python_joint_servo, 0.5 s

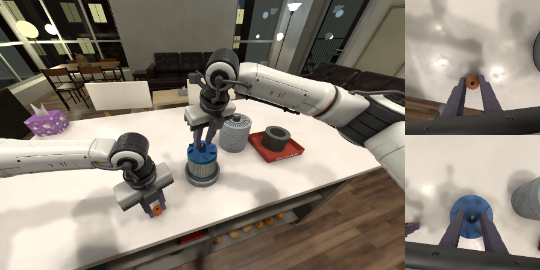R joints 93 23 -77 97 -99 92 49, 508 -38 166, 28 12 -95, 40 -92 0, 36. L joints 91 37 -98 121 -94 84 116, 362 120 23, 0 1 -100, 53 -85 -1, 28. Torso joints 373. Base. Head -5 38. Camera 156 -8 475, 78 -7 -62, -9 -100 0
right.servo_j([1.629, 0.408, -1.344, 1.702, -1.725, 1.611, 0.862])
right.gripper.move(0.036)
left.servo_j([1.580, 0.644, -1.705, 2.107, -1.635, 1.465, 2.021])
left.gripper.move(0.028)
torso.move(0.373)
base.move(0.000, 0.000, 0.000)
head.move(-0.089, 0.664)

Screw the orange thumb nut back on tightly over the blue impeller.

right.servo_j([1.680, 0.467, -1.315, 1.551, -1.715, 1.642, 0.777])
left.servo_j([1.706, 0.480, -1.576, 1.875, -1.441, 1.591, 2.367])
left.gripper.move(0.020)
